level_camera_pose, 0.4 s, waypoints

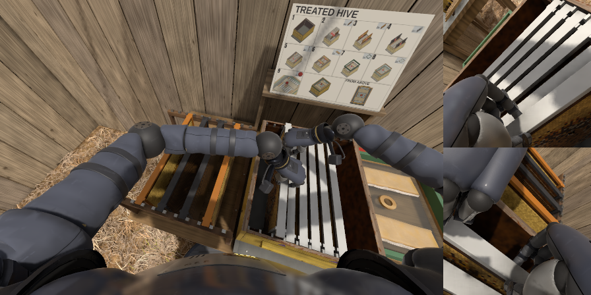R 261 529 354, 4 99 13, -95 0 30, 8, tips 14 32 123, 15 65 124, 6 45 63, -10 43 56, -22 42 51. L 220 528 222, 3 99 11, -96 0 29, 9, tips 16 -30 124, 16 -63 125, 7 -45 62, -10 -43 56, -22 -42 51. Base. Head 0 54. Camera 806, 0 81 58, 100 0 0
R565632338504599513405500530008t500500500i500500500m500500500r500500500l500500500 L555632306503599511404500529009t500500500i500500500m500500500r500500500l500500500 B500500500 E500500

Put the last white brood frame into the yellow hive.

R565637338504599513405500530000t507537481i508460478r500499500 L555637306504599513404500528000t504460479i507540477m500501501
